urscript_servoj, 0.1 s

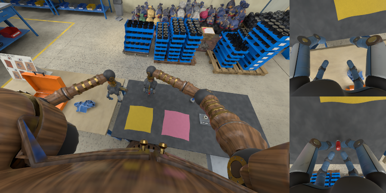R joints 17 54 -86 79 54 -87 18, 667 44 901, 0 0 -100, 72 69 0, 35, tips 0 -28 178, 27 0 179, 0 28 179, -28 0 179. L joints 75 62 -108 116 56 -88 82, 534 330 948, 0 0 -100, -82 -57 0, 110, tips 0 65 179, 65 0 179, 0 -65 179, -65 0 179. Torso joints 515. Base. Camera 104 13 1743, 50 7 -86, 15 -99 0
servoj([0.2916, 0.9420, -1.4968, 1.3825, 0.9399, -1.5138, 0.3175]) # right
rq_move(209) # right
set_thumb([0.000, -0.028, 0.178]) # right
set_index([0.027, 0.000, 0.179]) # right
set_middle([0.000, 0.028, 0.179]) # right
set_ring([-0.028, 0.000, 0.179]) # right
servoj([1.3012, 1.0770, -1.8842, 2.0311, 0.9852, -1.5373, 1.4320]) # left
rq_move(111) # left
set_thumb([0.000, 0.065, 0.179]) # left
set_index([0.065, 0.000, 0.179]) # left
set_middle([0.000, -0.065, 0.179]) # left
set_ring([-0.065, 0.000, 0.179]) # left
set_torso([0.515])
set_base([0.000, 0.000, 0.0000])

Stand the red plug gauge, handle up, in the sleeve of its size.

servoj([0.2896, 0.9356, -1.4987, 1.3743, 0.9340, -1.5046, 0.3138]) # right
set_thumb([0.000, -0.027, 0.179]) # right
set_middle([0.000, 0.027, 0.179]) # right
set_ring([-0.028, 0.000, 0.178]) # right
set_index([0.064, 0.000, 0.179]) # left
set_middle([0.000, -0.064, 0.179]) # left
set_ring([-0.064, 0.000, 0.179]) # left
set_base([0.000, 0.000, 0.0001])
